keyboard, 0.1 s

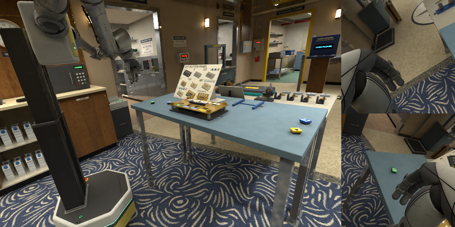R -224 105 933, 0 100 0, 12 0 99, 43, tips 14 21 134, 26 81 135, 7 81 135, -11 44 71. L -344 103 1505, 0 100 0, -50 0 -87, 45, tips 14 -20 134, 26 -81 136, 7 -81 135, -11 -44 71. Base. Camera 1196, -3 33 94, 100 9 0

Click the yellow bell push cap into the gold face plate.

R> d1 s2 L> d1 s2 B -1 7 -0.6
